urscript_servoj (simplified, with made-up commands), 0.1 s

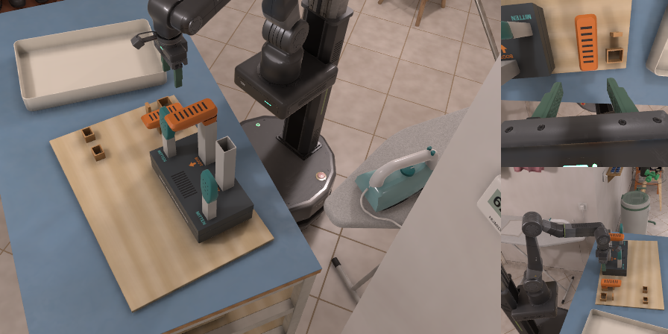R joints -7 22 79 0 79 19, 524 -11 238, 0 0 -100, -22 -98 0, 64. Torso joints 422. Base. Camera 1171 887 1278, -45 -40 -80, -72 69 6
servoj([-0.1155, 0.3830, 1.3801, 0.0034, 1.3751, 0.3324])
rq_move(107)
set_torso([0.422])
set_base([0.000, 0.000, 0.0000])

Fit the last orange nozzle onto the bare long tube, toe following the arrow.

servoj([-0.1045, 0.4240, 1.4693, -0.0001, 1.2439, 0.3226])
